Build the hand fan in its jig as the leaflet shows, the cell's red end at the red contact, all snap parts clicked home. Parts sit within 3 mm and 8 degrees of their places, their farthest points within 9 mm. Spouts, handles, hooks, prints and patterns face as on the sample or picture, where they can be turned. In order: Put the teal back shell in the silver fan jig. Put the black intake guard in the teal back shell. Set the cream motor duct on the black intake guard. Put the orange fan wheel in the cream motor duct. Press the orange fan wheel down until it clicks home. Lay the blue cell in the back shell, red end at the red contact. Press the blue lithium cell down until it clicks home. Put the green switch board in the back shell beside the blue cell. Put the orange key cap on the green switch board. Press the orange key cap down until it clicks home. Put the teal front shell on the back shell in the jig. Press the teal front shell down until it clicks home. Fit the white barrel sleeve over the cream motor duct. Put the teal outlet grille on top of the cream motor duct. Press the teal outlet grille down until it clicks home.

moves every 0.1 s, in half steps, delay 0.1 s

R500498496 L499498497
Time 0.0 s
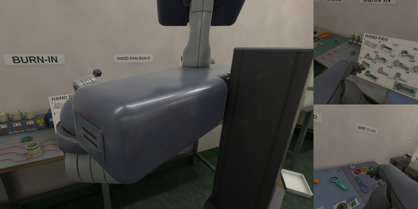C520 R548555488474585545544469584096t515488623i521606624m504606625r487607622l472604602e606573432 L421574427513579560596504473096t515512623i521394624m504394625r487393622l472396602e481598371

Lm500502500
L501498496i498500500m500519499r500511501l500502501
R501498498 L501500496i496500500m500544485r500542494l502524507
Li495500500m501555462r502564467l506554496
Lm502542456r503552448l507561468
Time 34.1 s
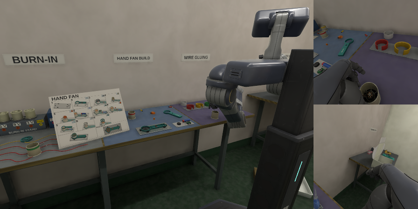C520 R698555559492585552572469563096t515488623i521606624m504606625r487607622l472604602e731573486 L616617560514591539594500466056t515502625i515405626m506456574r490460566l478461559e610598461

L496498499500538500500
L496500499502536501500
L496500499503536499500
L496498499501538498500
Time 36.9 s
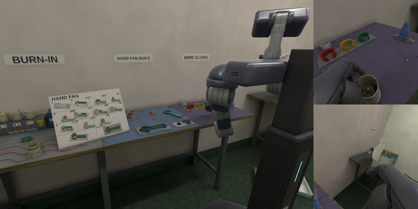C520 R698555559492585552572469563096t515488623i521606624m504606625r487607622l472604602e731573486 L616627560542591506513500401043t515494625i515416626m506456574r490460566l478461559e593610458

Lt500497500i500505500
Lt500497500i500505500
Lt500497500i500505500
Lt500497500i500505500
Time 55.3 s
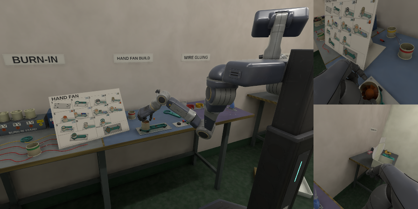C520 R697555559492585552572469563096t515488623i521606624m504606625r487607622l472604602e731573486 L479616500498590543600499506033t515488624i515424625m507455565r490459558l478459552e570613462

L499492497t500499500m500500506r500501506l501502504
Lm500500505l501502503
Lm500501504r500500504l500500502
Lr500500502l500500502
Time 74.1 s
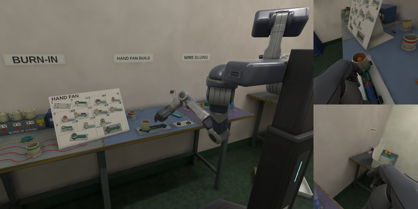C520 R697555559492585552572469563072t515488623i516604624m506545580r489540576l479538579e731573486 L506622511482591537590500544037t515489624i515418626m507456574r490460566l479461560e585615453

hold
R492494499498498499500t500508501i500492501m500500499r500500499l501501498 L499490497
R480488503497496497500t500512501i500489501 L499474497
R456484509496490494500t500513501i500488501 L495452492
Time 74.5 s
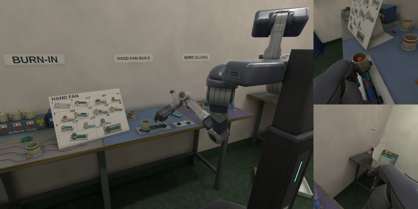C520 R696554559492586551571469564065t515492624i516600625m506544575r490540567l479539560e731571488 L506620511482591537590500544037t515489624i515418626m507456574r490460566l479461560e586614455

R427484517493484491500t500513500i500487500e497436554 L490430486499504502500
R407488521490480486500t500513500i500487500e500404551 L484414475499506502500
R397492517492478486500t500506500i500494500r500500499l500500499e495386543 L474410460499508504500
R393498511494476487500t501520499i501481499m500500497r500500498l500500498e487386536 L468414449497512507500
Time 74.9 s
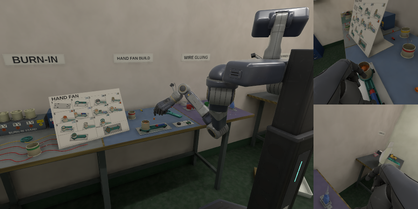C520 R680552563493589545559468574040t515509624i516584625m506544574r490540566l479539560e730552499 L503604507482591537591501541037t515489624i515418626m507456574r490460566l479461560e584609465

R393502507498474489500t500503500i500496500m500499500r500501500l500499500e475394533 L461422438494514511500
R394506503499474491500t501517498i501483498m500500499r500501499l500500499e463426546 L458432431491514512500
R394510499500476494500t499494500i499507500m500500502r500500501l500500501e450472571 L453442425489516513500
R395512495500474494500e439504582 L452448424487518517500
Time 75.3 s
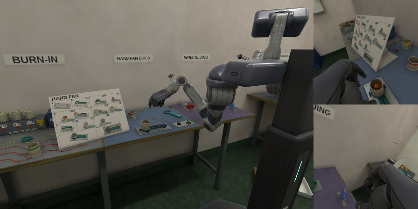C520 R660552564493591542544465583025t516518624i516574625m506543573r490540565l479539559e725536506 L496589495479591535594509533037t515489624i515418626m507456574r490460566l479461560e580605471

R397514491501474496500i499511501m500500501e434520580 L449456421485518518500
R396518487501474498500e435516570 L448462416483518517500
R398520481500474500500e432520562 L447468414484518515500
R400522477500474500500e439504550 L443472412485518511500
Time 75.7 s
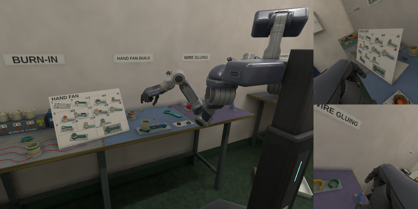C520 R636556563488591540526463589034t515513624i515581625m506544574r490540566l478539560e711538523 L485579478472592528596523518037t515489624i515418626m507456574r490460566l479461560e568601476

R402526476499474502500e440498540 L443476412484520509500
R404528472498474506500e442502534 L443482412486522503500
R407532469495474507500e443516532 L442488410491522496500
R410536466493474506500e440522529 L440490409495524490500
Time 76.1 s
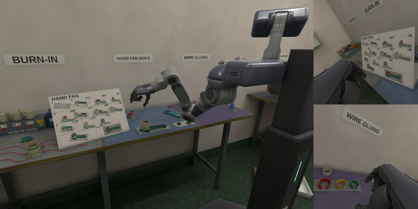C520 R614562558479591536509465593035t515513624i515581626m506543574r490540566l478539560e697539532 L472574459471593522595530500037t515489624i515418626m507456574r490460566l479461560e546593479

R411540464491476507500e445522526 L440492409498526482500
R415542464489476507500 L443496412504526478500
R418546463487476506500 L449502419509524476500e399422439
R422550462486476508500e449556515 L456506430512520474500e427400460
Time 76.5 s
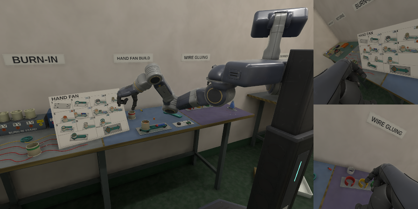C520 R594571550470592525492471595035t515513624i515581626m506543574r490540566l478539560e684543538 L460573440488596526597518481037t515489624i515418626m507456574r490460566l479461560e517578469

R424556463485476507500e453560510 L465508444511516476500e446396467
R430562465483478506500e457552505 L476510461509514482500e464430470
R434566465483480504500e463548501 L484512475505508487500e476464474
R441572465482480504500e468548499 L493510485503504493500e489486483
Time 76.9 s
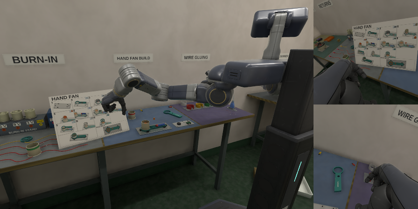C520 R576584541463592508476482595035t515513624i515581626m506543574r490540566l478539560e673555541 L452575428509593535595503468037t515489624i515418626m507456574r490460566l479461560e503558460

R446580467482482504500e476552495
R455586472484484503500e478552492 L503498499
R464592476487486501500e483552489
R473592481489490502500e488552487
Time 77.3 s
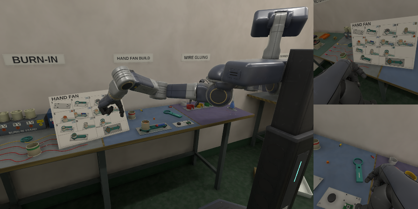C520 R563602533461592490463494593035t515513624i515581626m506543574r490540566l478539560e667565540 L451576426513593536594500466037t515489624i515418626m507456574r490460566l479461560e502556457

R482588487493494502500e492548486
R492574493496498500500e497540486
R500552496e500528489
R501528498
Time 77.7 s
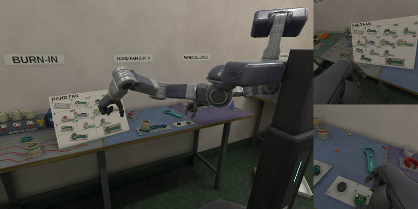C520 R558621530462591483458500591035t515513624i515581626m506543574r490540566l478539560e665576537 L451576426512593536594500466037t515489624i515418626m507456574r490460566l479461560e502556457

R502510501
R502500501
hold
hold
hold
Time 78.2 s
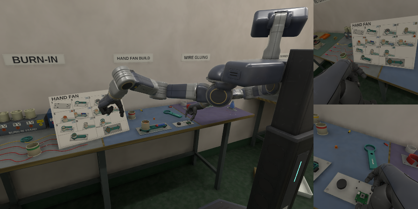C520 R558625530462591483459500591035t515513624i515581626m506543574r490540566l478539560e665578536 L451576426512593536594500466037t515489624i515418626m507456574r490460566l479461560e502556457

R503498499500498500500
R505496498 L506496500
hold
hold
hold
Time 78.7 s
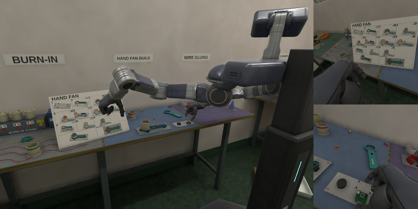C520 R558624530462591482458500591035t515513624i515581626m506543574r490540566l478539560e665578536 L452576426512593536594500466037t515489624i515418626m507456574r490460566l479461560e502556458

R504510501t500505500i500496500
R504524501499502502500t500506500i500495500
R504532500t500506500i500495500
R504534500t500504500i500495500
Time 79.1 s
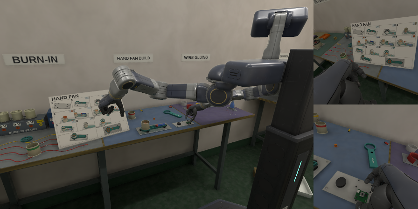C520 R559628530461590482458500591029t515517624i515578626m506543574r490540566l478539560e666579535 L451576426512593536594500466037t515489624i515418626m507456574r490460566l479461560e502556458

R502526501t500503500i500495500e500508496
R503516499t500503500i500495500
Rt500504500i500495500
R503502499t500504500i500494500
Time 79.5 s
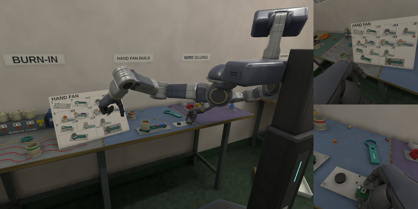C520 R559633530461590482458500591021t515521624i515572626m506543574r490540566l478539560e667582534 L451576426512593536594500466037t515489624i515418626m507456574r490460566l479461560e502556458

Rt500504500i500494500
Rt500504500i500494500
Rt500504500i500494500
Rt500504500i500494500
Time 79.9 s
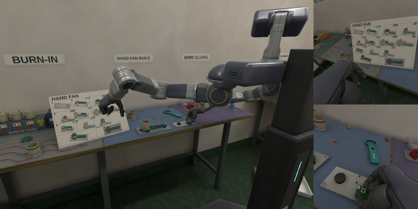C520 R559633530461590482459500591015t515525624i516567626m506543574r490540566l478539560e667582534 L452576426512593536594500466037t515489624i515418626m507456574r490460566l479461560e502556458

Rt500504500i500493499
Rt500502499i500495498
Rt501507498i501491497m500500497r500501498l501500498
Rt501508498r500500497
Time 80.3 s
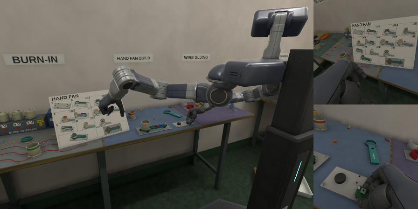C520 R559633530461590482459500591013t515526625i515564626m506543574r490540566l478539560e667582534 L452576426512593536594500466037t515489624i515418626m507456574r490460566l479461560e502556458

Ri501494499m500500497l501500497
Rm500500497r500500497
R503498499i501493498m500500497r500500497l500500498 L503496499
R503490499m500500497r500500497l500500498 L503486499e500482504
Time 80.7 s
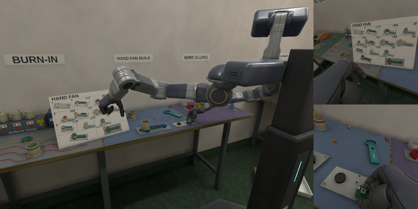C520 R559633530461590482459500591012t515527624i516563626m506544570r490540562l479539556e667582534 L452576426512593536594500466037t515489624i515418626m507456574r490460566l479461560e502556458

R500480500502500501500t500507498i500494498m500500497r500500497l500500498 L504472501e503468510
R491468495504500500500t500504499i500496499r500501498l500501498e496492505 L506450507e505452510
R478462490506500500500t500505499e465482508 L508432512499500502500e511436517
R450466479513502500500l500501500e429482507 L514424526499500504500e525420531
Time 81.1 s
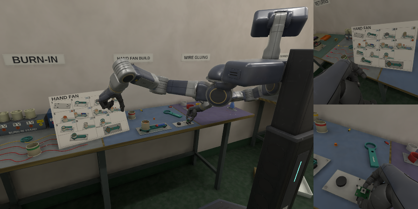C520 R557628529461591484458498591012t515526624i515564625m507544567r490540559l479540554e665581534 L452568427512593536594500467037t515489624i515418626m507456574r490460566l479461560e502549459

R423472471517504500500m500500501r500501501e398488498 L519422541499500504500e543410544
R410478466515504499500e388490486 L524430556499500504500e558418550
R408486466513504500500e391490476 L527442566e561446553
R408490466e398490470 L532454574e559476554
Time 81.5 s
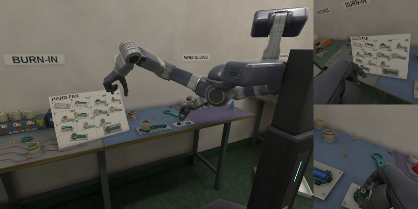C520 R540623523462592495461489591012t515527624i515564625m507544567r490541560l478541554e646578534 L455553438510593535594503467037t515489624i515418626m507456574r490460566l479461560e511531467

R408492466e405490462 L532468578e557496553
R408496467499500504500e414490457 L529482575501500496500e551504545
R408498467495500502500t500506499i501494499e418488452 L525494563e542508535
R406502467491498501500t500507499i501493499m500500499r500500499e422490445 L518504543501500496500
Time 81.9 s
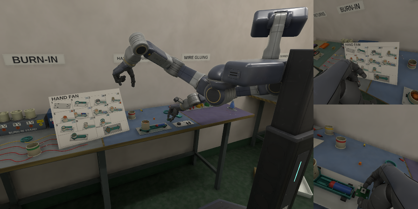C520 R516622515461592495461488592012t515527624i515564626m507544568r490541560l478541554e620575523 L462547456511593535594501467037t515489624i515418626m507456574r490460566l479461560e525529480

R407506469489498502500i501492498l500500499e426488440 L512508524
R416508473487498501500t501508499i501491498m500501498r499501498e436490437 L507504509
R429512478487496501500t501508498e443488440 L506500502
R452516486490498503500i501492498m500501498l500501499e461496451 L504498500
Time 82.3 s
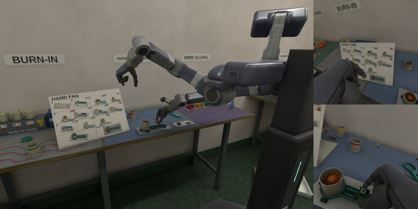C520 R499624509461591487460497592012t515527625i515563626m507544566r490542559l478541553e608573512 L463548460512593535594500467037t515489624i515418626m507456574r490460566l479461560e528530482

R474514495495500502500t501508498i501492498r500500499e477502466
R493510497
R500502500t499497502i499502502m500499510r500498508l501498507
Rt499499502i499501502
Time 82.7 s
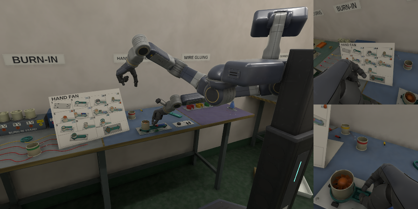C520 R493627507461590483459500591000t516535623i516555624m507544566r490541559l478541554e602572504 L463549460512593535594501467037t515489624i515418626m507456574r490460566l479461560e528530482

Rt499500501i500499501r500499507
R503498499t500505500i501495500
Rt500505500i501494500
Rt500505500
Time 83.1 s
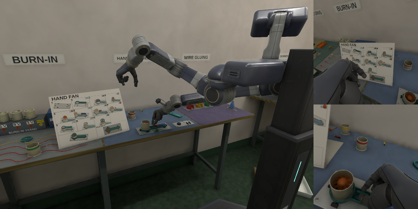C520 R493627507461590483459499591000t515537624i517553626m507544574r490540566l479539560e602572504 L463549460512593535594500467037t515489624i515418626m507456574r490460566l479461560e528530482

R505498498t500495500i499507500
R507498494501496496500t500492500i498513500
R508498490505492493500
R508498484505488491500
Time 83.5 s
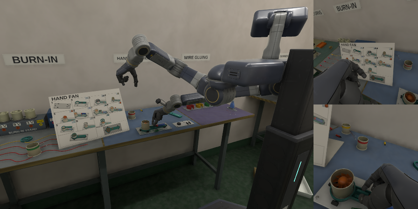C520 R494627506463591483458499591004t515532624i516560626m507544574r490540566l479539560e602572504 L463549460512593535594500467037t515489624i515418626m507456574r490460566l479461560e528530482

R511498483506488489500i500502500
R511496481506488489500
R511498481506486489500
R511498481506486489500
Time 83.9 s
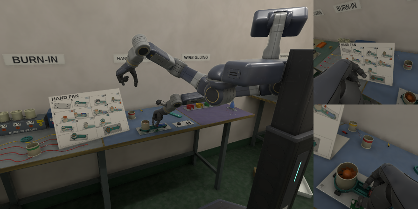C520 R496627503471595484449499586009t515530624i515564626m507544575r490540566l479539560e602571504 L463549460512593535594500467037t515489624i515418626m507456574r490460566l479461560e528530482

R511498481506486489500
R511498481506488489500
R509502482505488491500
R508510486503490493500
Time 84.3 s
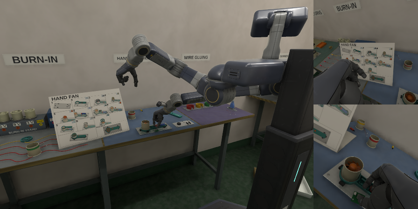C520 R498627499480597487441499581009t515530624i515564626m507544575r490540566l479539560e601571504 L463549460512593535594500467037t515489624i515418626m507456574r490460566l479461560e528530482

R507516492
R506514496501498498500
R504512500
R503510497
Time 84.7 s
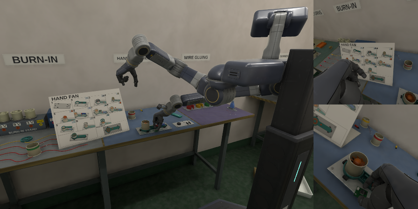C520 R499630498484598487438500578009t515530624i515564626m507544575r490540566l479539560e601572503 L463549460512593535594500467037t515489624i515418626m507456574r490460566l479461560e528530482

R504508495
hold
hold
hold
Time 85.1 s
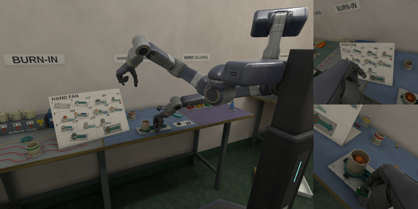C520 R499632497484598487438500578009t515530624i515564626m507544575r490540566l479539560e601573502 L463549460512593535594500467037t515489624i515418626m507456574r490460566l479461560e528530482

R502498501t500505500i500494500
hold
R502498501t500505500i501494500
Rt500505500i501494500
Rt501503499i501496499m500500499r500500499
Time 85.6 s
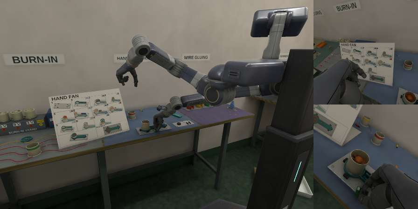C520 R499632497484598487438500578003t515533625i516559626m507544575r490540566l479539560e601572502 L463549460512593535594500467037t515489624i515418626m507456574r490460566l479461560e528530482

Rt501507497i501492497m500500497r500500497l500500497
Rt501508497
Rt501511497i501491497m500500497r500500497l501500497
Ri501492498m500500497r500500497l501501498
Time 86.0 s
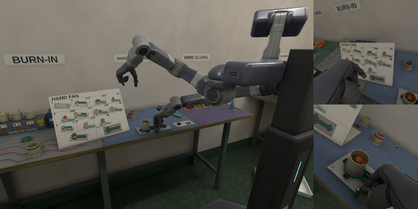C520 R499632497484598487438500578002t515533624i516557625m507544572r490540564l479539557e601572502 L463549460512593535594500467037t515489624i515418626m507456574r490460566l479461560e528530482

R504490500t502510498m500500497l501501498
R504482500m500500497r500500497l500500498
R501474503500504500500t502508498m500500497l500500498
R498470506500506500500t500503499i500497499m500500497r500501497l500500498
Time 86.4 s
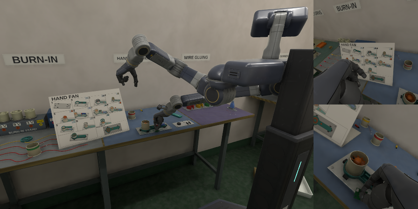C520 R499630497484598487438500578000t516541623i517551624m507544569r490540561l479540555e601572503 L463549460512593535594500467037t515489624i515418626m507456574r490460566l479461560e528530482

R493472512500512500500m500500497l500501498
R491480518500518500500t499500501i500500501m499499508r500500507l500499506
R496490511t500501501
Rt500502501
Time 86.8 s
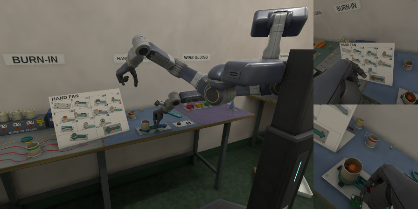C520 R497625501483598489446501584000t515540624i517552625m506543570r490540562l478539556e598568500 L463549460512593535594500467037t515489624i515418626m507456574r490460566l479461560e528530482

Rt500502500m500501502
Rt501504499i501495499m500501499r500500499
Rt500501499i500499500r500500499
Rt500487502i499515503
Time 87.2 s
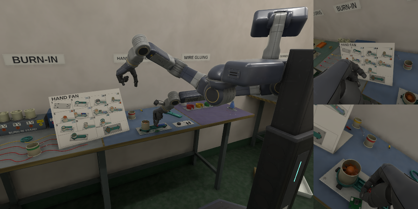C520 R497625501483598489446500584000t515540625i517552626m506544574r490540566l478539560e598569500 L463549460512593535594500467037t515489624i515418626m507456574r490460566l479461560e528530482

Rt500474503i498531503m500500501
Rt501456500i499544499r500500501
Ri500539495
Rt500474496i500525495
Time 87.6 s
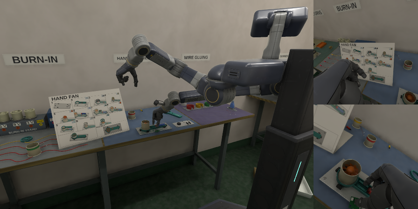C520 R497625501483598489446500584031t515516627i515580629m506544574r490540565l478539560e598569500 L463549460512593535594500467037t515489624i515418626m507456574r490460566l479461560e528530482

Rt500486497
Ri500507498
hold
Rt500509501i500493501
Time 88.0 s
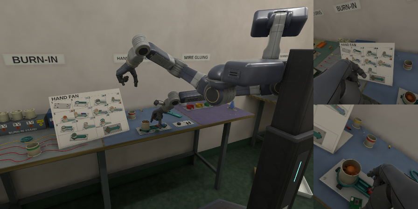C520 R497625501483598489446500584070t515489623i515603625m506544574r490540566l478539560e598569500 L463549460512593535594500467037t515489624i515418626m507456574r490460566l479461560e528530482

R503498497501498498500t500512501i500488501
R504500495503496497500t500514500i500488501
R505500493504494495500t500511494i500488492
R507502492505492493500t500512488i500488486
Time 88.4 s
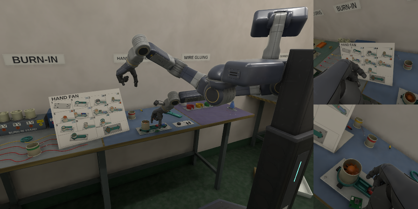C520 R497625500484598489445500583054t516500624i515593625m506544574r490540566l478539560e598568499 L463549460512593535594500467037t515489624i515418626m507456574r490460566l479461560e528530482

R509504488507490492500t500512484i501488483
R509504486508486490500t500511487i501490489
R508504486509486488500t500506495i500501500
R508504486510486491500t500503498i500500501m500500499r500500499l501500499
